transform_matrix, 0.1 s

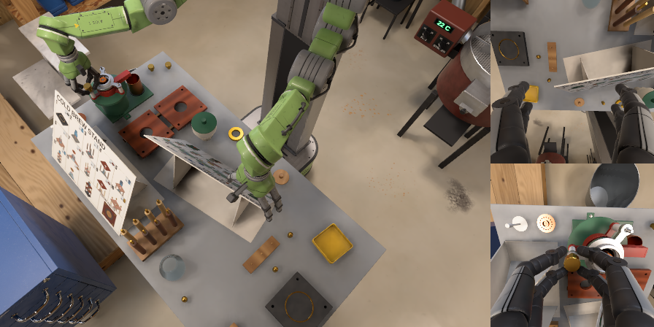R 602 -386 178, 0 0 -100, -100 -6 0, 14, tips 19 -15 147, 18 15 147, -18 15 147, -18 -15 146. L 503 331 313, 0 0 -100, 0 -100 0, 126, tips 18 74 147, 18 -74 147, -18 -74 147, -18 74 147. Base. Camera 762 532 1188, -31 -29 -90, -72 70 3
right matrix: 0.056 -0.998 0.001 0.602 -0.998 -0.056 -0.004 -0.386 0.004 0.000 -1.000 0.178; gripper: 0.014; thumb: 0.019 -0.015 0.147; index: 0.018 0.015 0.147; middle: -0.018 0.015 0.147; ring: -0.018 -0.015 0.146
left matrix: 1.000 0.000 -0.002 0.503 0.000 -1.000 0.001 0.331 -0.002 -0.001 -1.000 0.313; gripper: 0.126; thumb: 0.018 0.074 0.147; index: 0.018 -0.074 0.147; middle: -0.018 -0.074 0.147; ring: -0.018 0.074 0.147
base: 0.000 0.000 0.000

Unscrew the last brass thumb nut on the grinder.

right matrix: -0.448 -0.894 -0.003 0.602 -0.894 0.448 -0.002 -0.385 0.003 0.002 -1.000 0.178
